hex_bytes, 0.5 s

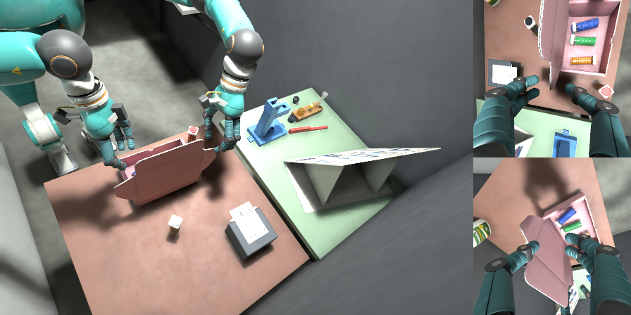R -132 535 320, 27 96 -12, -7 14 99, 40, tips 0 -29 145, 12 28 146, -12 28 146. L 71 542 397, -10 93 -34, -57 23 79, 40, tips 0 29 146, 12 -28 147, -12 -28 147. Base. Camera 727, 19 82 54, 97 -23 0

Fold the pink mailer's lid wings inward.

8A05B08507C871939AAF1800800800800800800800800800800800800800800800AEC800800800800800800800800800800800800
